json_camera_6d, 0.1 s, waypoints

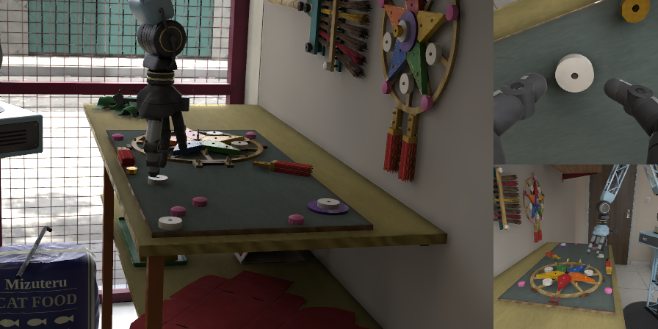R -197 -6 1835, -5 97 25, 12 -24 96, 57, tips 0 -41 176, 30 125 157, 0 39 178, -30 125 157. Base. Camera 517, 5 -97 -25
{"arm": {"position": [-0.197, -0.006, 1.835], "rotation": [-0.991, -0.081, 0.106, 0.123, -0.241, 0.963], "gripper": 0.057, "thumb": [0.000, -0.041, 0.176], "index": [0.030, 0.125, 0.157], "middle": [0.000, 0.039, 0.178], "ring": [-0.030, 0.125, 0.157]}, "base": [0.000, 0.000, 0.000]}

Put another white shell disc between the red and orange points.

{"arm": {"position": [-0.198, 0.014, 1.840], "rotation": [-0.991, -0.081, 0.107, 0.123, -0.240, 0.963], "gripper": 0.057, "thumb": [0.000, -0.041, 0.176], "index": [0.030, 0.126, 0.156], "middle": [0.000, 0.039, 0.178], "ring": [-0.030, 0.125, 0.157]}, "base": [0.001, 0.000, 0.001]}
